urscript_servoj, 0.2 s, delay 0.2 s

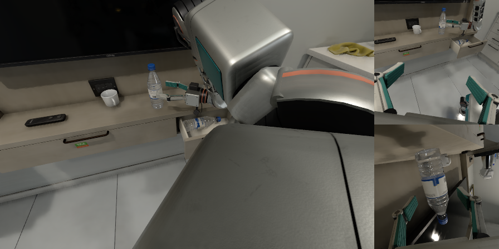R joints 131 32 140 111 71 142 140, 579 -574 866, 98 21 1, -21 98 0, 99. L joints 60 49 -30 144 -119 75 -24, 461 71 974, 27 -84 -47, -96 -24 -13, 144. Torso joints 160. Camera 178 -72 1243, 35 -63 -69, -88 -48 0
servoj([2.2939, 0.5657, 2.4431, 1.9312, 1.2347, 2.4836, 2.4439]) # right
rq_move(80) # right
servoj([1.0548, 0.8588, -0.5178, 2.5095, -2.0773, 1.3081, -0.4134]) # left
rq_move(0) # left
set_torso([0.160])

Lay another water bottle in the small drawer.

servoj([2.2133, 0.4618, 2.4687, 1.8504, 1.3956, 2.4545, 2.5729]) # right
rq_move(106) # right
servoj([1.0578, 0.8582, -0.5162, 2.5108, -2.0767, 1.3092, -0.4120]) # left
